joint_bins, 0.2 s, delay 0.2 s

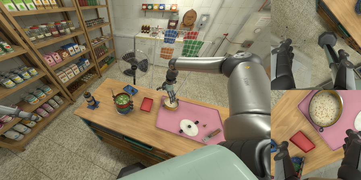R joints 103 50 -126 81 -66 12 -80, 567 -417 159, -1 0 -100, -94 -35 1, 126, tips 0 -88 137, 23 86 139, 0 86 139, -23 86 139. L joints -2 134 16 124 -70 42 -131, 392 370 447, 0 0 -100, 0 -100 0, 126, tips 0 76 145, 23 -74 147, 0 -74 147, -23 -74 147. Torso joints 886. Base. Head -16 45. Camera 133 -23 755, 68 -20 -71, -28 -96 0

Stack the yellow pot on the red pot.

120 133 124 116 138 130 103 255 128 128 128 128 128 128 128 128 128 128 128 128 128 128 128 128 128 128 128 255 128 128 128 128 128 128 128 128 128 128 128 128 127 128 128 128 128 128
